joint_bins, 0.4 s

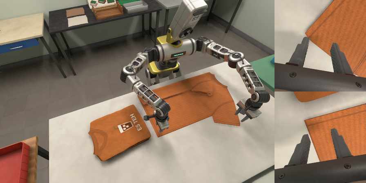R joints 110 44 -115 75 -73 83 -66, 531 -303 71, 0 0 -100, -100 -5 0, 41. L joints 101 15 -113 36 113 -86 -69, 618 209 68, 0 0 -100, -100 -5 0, 43. Torso joints 288. Base. Camera 882 -515 912, -61 15 -78, 28 96 -4

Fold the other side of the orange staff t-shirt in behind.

114 123 128 117 125 118 115 94 116 125 130 119 124 135 130 99 128 128 128 128
